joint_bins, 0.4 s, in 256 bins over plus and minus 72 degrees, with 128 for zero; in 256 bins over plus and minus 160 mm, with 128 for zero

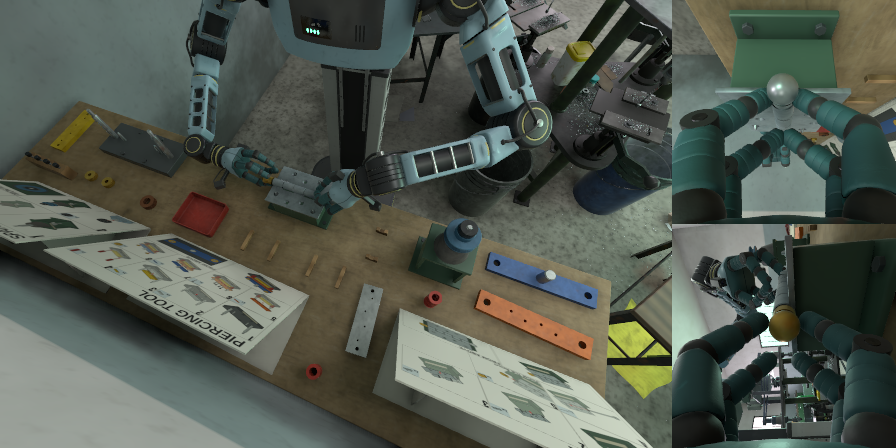R joints -16 39 -11 98 131 -70 76, 344 -131 882, 13 99 0, -7 1 -100, 22, tips 18 -19 131, 19 19 132, -19 14 129, -19 -14 129. L joints 38 45 -57 114 -97 67 44, 383 32 898, -9 -63 -77, 99 -13 0, 12, tips 18 13 130, 19 -15 131, -19 -6 128, -19 6 128. Torso joints 720. Base. Camera 732 183 1558, -39 -14 -91, -26 96 -4

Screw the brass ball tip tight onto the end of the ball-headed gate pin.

131 114 137 120 115 117 42 52 128 128 128 128 128 128 128 129 128 128 127 128 128 128 128 128 128 128 128 0 128 128 128 128 128 128 128 128 128 128 128 128 128 128 128 128
